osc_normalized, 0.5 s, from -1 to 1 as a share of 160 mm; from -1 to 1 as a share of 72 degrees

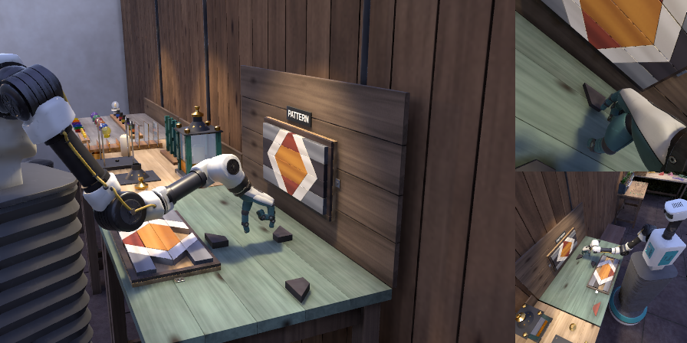R 552 -372 59, 2 0 -100, 88 -48 2, 42, tips 15 8 124, 15 86 125, 7 44 74, -10 41 66, -21 39 59. Base. Camera -572 -1229 622, 76 59 -27, 61 -80 -1

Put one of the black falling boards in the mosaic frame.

[0.414, -0.137, -0.092, -0.003, -0.001, 0.007, 0.12, 0.000, 0.000, 0.000, 0.000, 0.000, 0.000, 0.000, 0.000, 0.000, 0.000, 0.000, 0.000, 0.000, 0.000, 0.000, 0.000, 0.000, 0.000]
